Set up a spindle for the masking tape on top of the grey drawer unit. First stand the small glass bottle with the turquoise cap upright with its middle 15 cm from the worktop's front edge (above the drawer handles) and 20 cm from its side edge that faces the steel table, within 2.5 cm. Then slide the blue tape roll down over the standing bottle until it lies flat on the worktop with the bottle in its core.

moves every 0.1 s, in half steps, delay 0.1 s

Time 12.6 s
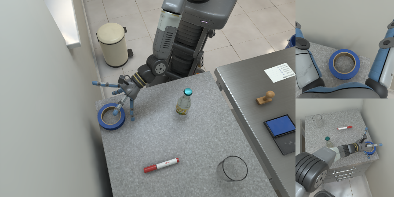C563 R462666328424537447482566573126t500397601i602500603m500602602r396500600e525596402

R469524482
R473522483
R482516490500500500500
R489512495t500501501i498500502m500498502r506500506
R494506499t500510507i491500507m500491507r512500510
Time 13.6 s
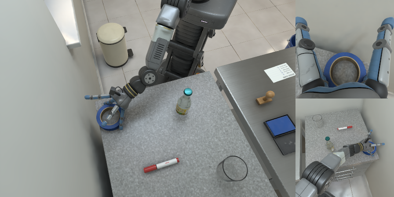C563 R454674322423537447482566573126t500408611i591500613m500594611r407500612e522613402

Rt500497498i507500494m500504497r496500496
Rt500501501i501500499m500499501r501500500
Rt500506504i494500504m500494505r505500504
Rt500505504i494500505r505500504
Rt500504503i495500504m500493506r504500503
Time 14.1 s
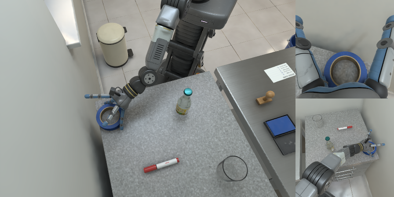C563 R454675322424538447482566573126t500406610i594500611m500596609r407500612e522613402

Rt500504502i495500503m500492505r505500503
Ri496500503m500492506
Rt500509504i489500505m500485509r511500506
Ri491500504r511500505
Rt500509505i489500504m500484509r513500506
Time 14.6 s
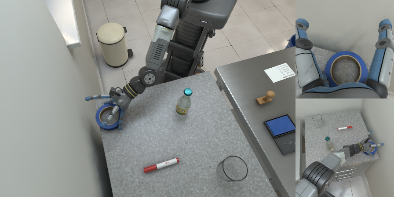C563 R454675322424538448482565573126t500413613i586500616m500593611r411500614e522614402

Ri493500502m500485508r512500505
R501502502r510500504
Rt500502501i498500501r509500504
Rm500489506
Rm500489506
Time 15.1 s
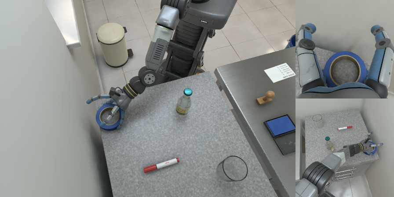C563 R454675322424538447482566573126t500422619i574500620m500586614r416500616e522614402

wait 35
R501500502
R501496502
R501488502
R501476504
R499470504
R499474504
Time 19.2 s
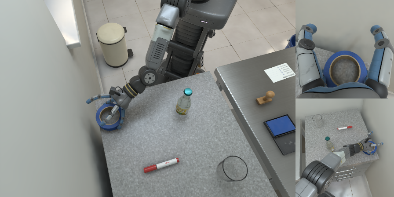C563 R454673322424538447482566573126t500423619i574500621m500586615r416500616e522611402

R500482502
R500490502
hold
hold
hold
R503486503
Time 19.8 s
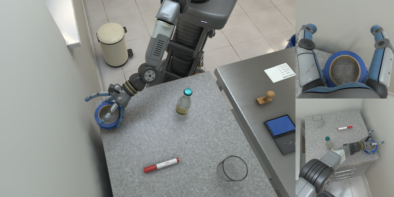C563 R454669322424537447482566573126t500423619i574500621m500586615r416500616e522608402

R507472504
R521456505500498500500
R539442507500496500500
R562434509500494500500
R574432509500492500500
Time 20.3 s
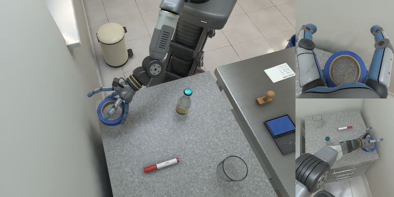C563 R460659323425537446480566573126t500423619i574500621m500586615r416500616e524597402

R582434509500492498500
R586438510500490498500
R586440510500490500500
R586442510500490500500
R588444511500488500500
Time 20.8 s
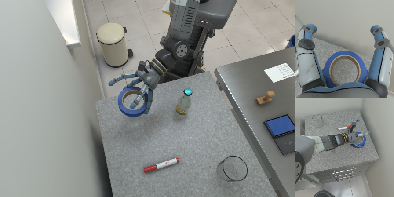C563 R483643325430537439474566571126t500423619i574500621m500586615r416500616e535575406

R590446511500486500500
R592448510500486500500
R594454510500486500500
R596464511500484500500
R596474511500484498500
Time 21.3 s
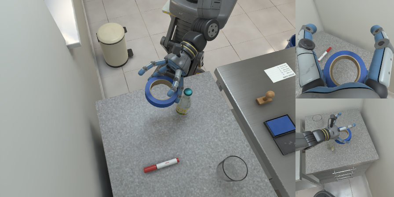C563 R509630328438537430464565567126t500423619i574500621m500586615r416500616e547560414

R590486511500486498500
R578494510500486500500
R553498509500490500500
R532500505500494500500
R513500505
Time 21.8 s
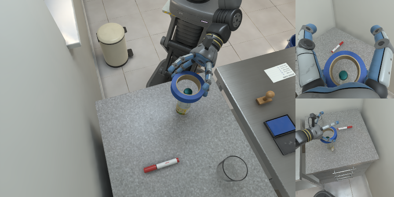C563 R529628330447537424457565562126t500423619i574500621m500586615r416500616e556556418

hold
hold
R500496502
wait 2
R499510504
R499524504
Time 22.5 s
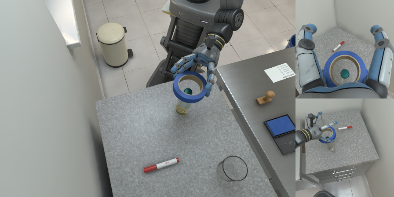C563 R530628330448538424456565562126t500423619i574500621m500586615r416500616e556556418

R501544504
R501564504
R499576504
R499578504
R499580504
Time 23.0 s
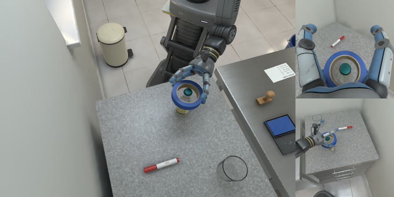C563 R530645330447538424456565562126t500423619i574500621m500586615r416500616e557564410

R501580504
R499580504
R499578504
R499570504
R501558504
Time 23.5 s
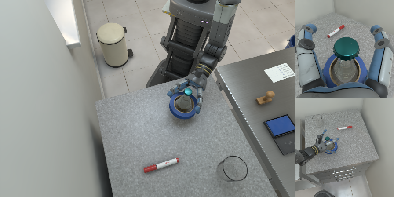C563 R530667330447537424456565562126t500423619i574500621m500586615r416500616e558581400

R499538504
R499522504
R499508504
hold
hold
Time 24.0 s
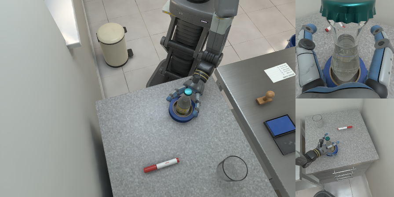C563 R530675330448537424457566562126t500423619i574500621m500586615r416500616e558590397

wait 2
Rt500494497i507500497m500496503r502500502
R499500504500500500500t500486492i517500491m500506497r492500496
Rt500482488i522500487m500511493r487500492
Rt500486490i518500488m500510492r488500491
Rm500508493r491500492
Rm500506494r492500492
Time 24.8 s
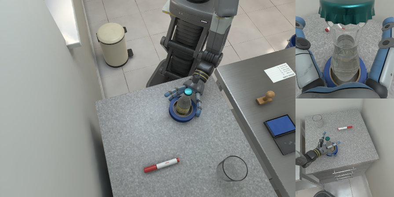C563 R530675330448538424457566562126t500406608i594500610m500595609r407500611e558589397

hold
R503502507m500506495r493500492
R507498512r493500493
R513494524r493500493
R524482539
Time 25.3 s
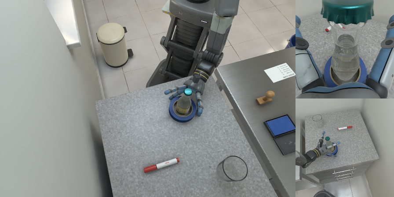C563 R531675331448538424457566562126t500403606i597500607m500598606r404500608e558589397

R535470553m500499500r494500494
R542458565m500497503r499500499
R546448573m500497503r501500501
R548442573r503500503
R547442571m500499501
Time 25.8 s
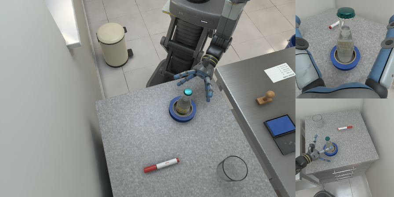C563 R541666345448538423457566562126t500403606i598500607m500599606r400500605e567578402

R541446561
R533452551
R522466536
R513478524
hold
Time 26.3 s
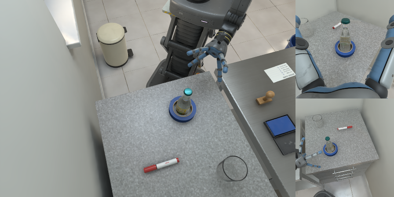C563 R551654360448538423457566562126t500403606i598500607m500598607r402500607e575565414

R501496504
hold
hold
hold
hold
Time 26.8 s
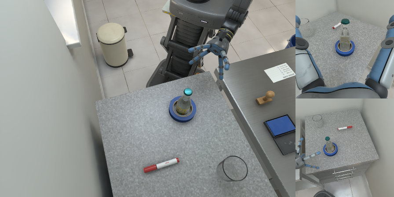C563 R552653361448538424457565562126t500403606i598500607m500598607r402500607e576564415

hold
hold
hold
hold
hold
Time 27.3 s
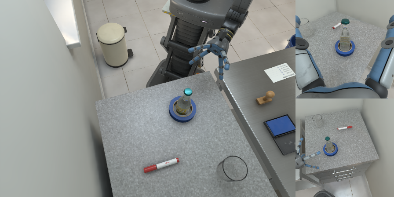C563 R552653361448538424457565562126t500403606i598500607m500598607r402500607e576564415

done
